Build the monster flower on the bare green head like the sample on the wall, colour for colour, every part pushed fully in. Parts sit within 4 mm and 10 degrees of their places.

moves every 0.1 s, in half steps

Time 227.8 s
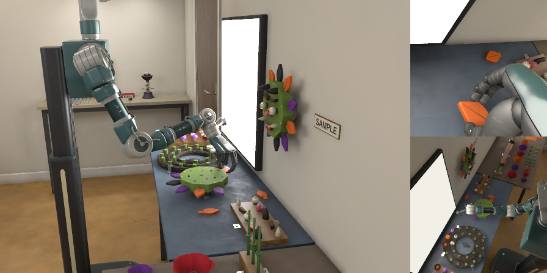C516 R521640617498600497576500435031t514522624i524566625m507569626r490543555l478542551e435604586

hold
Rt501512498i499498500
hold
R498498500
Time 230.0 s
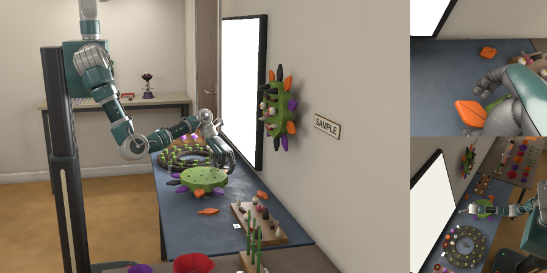C516 R518639614497600497576500435055t515511624i524581625m507581626r490542558l478541553e432605583

R502478500500498500500r500498507l501499506
R520470490500490500500m500501500r500499505
R542468478500478500500r500499505l500499504
R572478460502460498500l500500502
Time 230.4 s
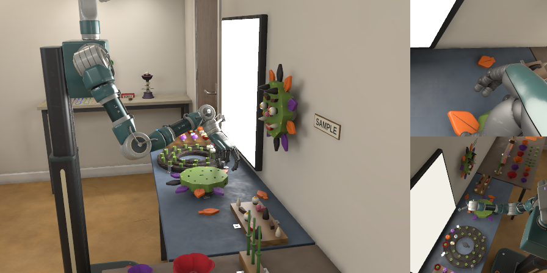C516 R522634612498600497581500441062t515508624i524585625m506585625r490540565l479539558e436603581

R592492442502444498500
R590500428502436498500
R572510422504432498500
R544530416504432498500
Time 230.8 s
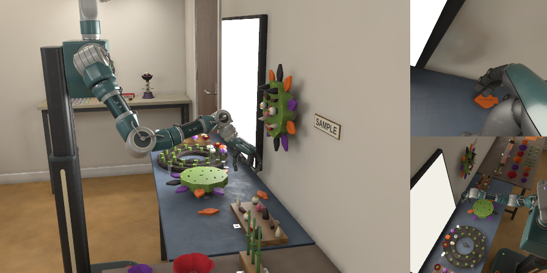C516 R541634598498600498598501482062t515508624i524585625m507585625r490540566l478539559e442595566

R522548414504434498500
R504558424504444496500
R496552440502458496500
R494532466500476498500
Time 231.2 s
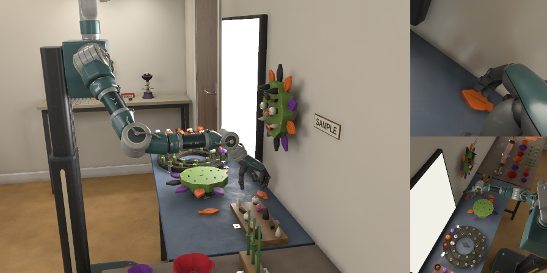C516 R544645581500600500597500523062t515508624i524585625m507585625r490540566l478539559e441589554

hold
R498500500
hold
hold
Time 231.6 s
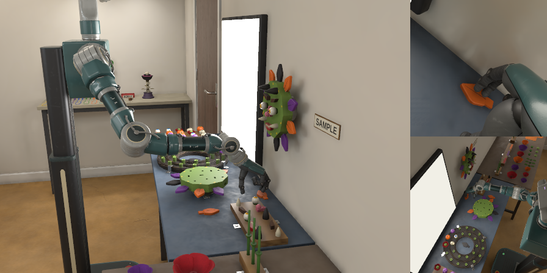C516 R544647580500600500596500527062t515508624i524585625m507585625r490540566l478539559e441589553

R498502500
R498506500
R498510500
R498510500
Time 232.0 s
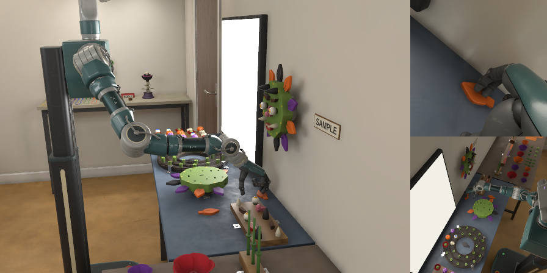C516 R544648579500600500596500527062t515508624i524585625m507585625r490540566l478539559e441589554

hold
R494502502
R486502502
R478502504
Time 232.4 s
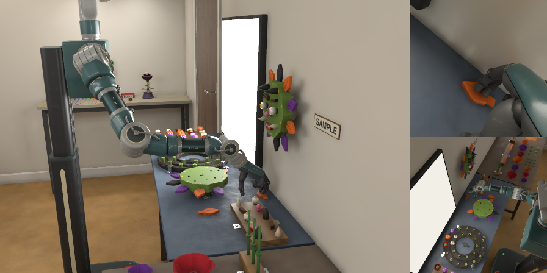C516 R543648579501600500596499527062t515508624i524586625m507585625r490540566l478539559e440589553

R472502502
R472502502
R482496502m499500501
R496492504
